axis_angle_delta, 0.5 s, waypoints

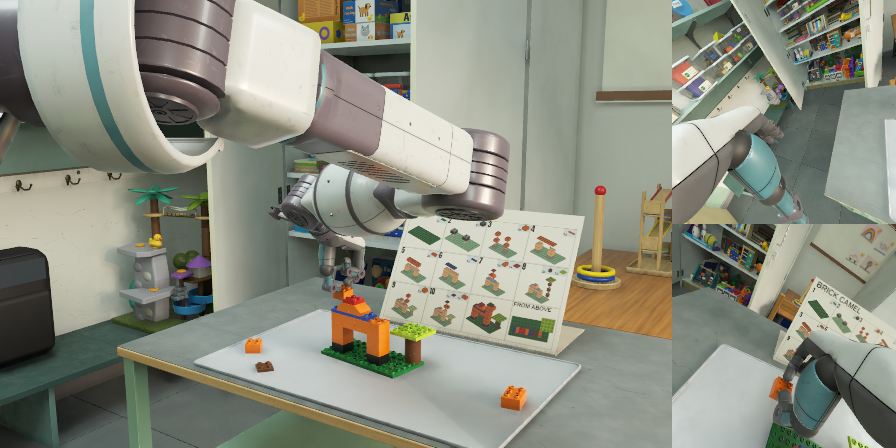R 850 -184 112, 10 0 -100, 87 -49 8, 7, tips 24 38 133, 26 75 135, 9 55 79. L 683 236 465, 0 0 -100, -93 -37 0, 119, tips 22 14 152, 30 -130 154, 6 -130 154. Camera -559 -514 522, 96 23 -18, 24 -97 -1

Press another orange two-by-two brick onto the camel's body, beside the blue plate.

right position: -10.7 -7.5 4.5; rotation: 0.30 -0.58 -0.76 3.4; gripper: 0.0; thumb: 0.1 0.7 -0.3; index: 0.1 -0.7 -0.3; middle: 0.0 0.0 0.0
left position: 0.0 0.0 0.0; rotation: 0.98 -0.16 0.09 0.1
